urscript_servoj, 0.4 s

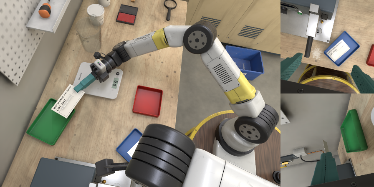R joints 36 57 23 78 74 60 -46, 804 -177 120, 56 83 -9, -3 -9 -100, 0. L joints -17 8 -2 87 -9 88 16, 509 101 342, 0 0 -100, 0 -100 0, 110. Camera 557 133 863, -2 -42 -91, -98 -17 10
servoj([0.6342, 0.9919, 0.4042, 1.3669, 1.2848, 1.0494, -0.8057]) # right
rq_move(255) # right
servoj([-0.2954, 0.1343, -0.0274, 1.5102, -0.1526, 1.5382, 0.2751]) # left
rq_move(0) # left

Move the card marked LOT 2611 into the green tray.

servoj([0.4330, 1.1177, 0.3400, 1.0623, 1.1781, 0.9896, -0.6130]) # right
servoj([-0.2952, 0.1338, -0.0274, 1.5103, -0.1518, 1.5392, 0.2749]) # left
